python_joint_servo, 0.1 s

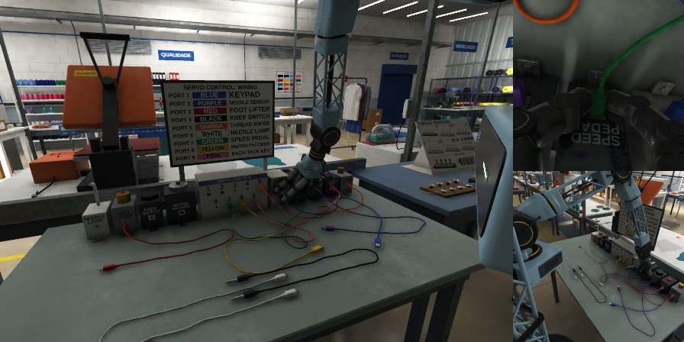R joints 29 63 -14 99 -89 -18 -10, 658 -443 55, 33 -9 -94, 35 94 3, 9, tips 0 -17 174, 30 126 156, 0 15 177, -30 121 160. Torso joints 715. Camera 196 412 451, 61 -73 -30, -77 -64 -1
arm.servo_j([0.505, 1.095, -0.238, 1.719, -1.562, -0.313, -0.172])
arm.gripper.move(0.009)
arm.move_thumb(0.000, -0.017, 0.174)
arm.move_index(0.030, 0.126, 0.156)
arm.move_middle(0.000, 0.015, 0.177)
arm.move_ring(-0.030, 0.121, 0.160)
torso.move(0.715)

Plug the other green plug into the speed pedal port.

arm.servo_j([0.504, 1.099, -0.239, 1.709, -1.566, -0.313, -0.165])
arm.gripper.move(0.000)
arm.move_thumb(0.000, 0.007, 0.162)
arm.move_middle(0.000, -0.023, 0.155)
arm.move_ring(-0.030, 0.126, 0.156)
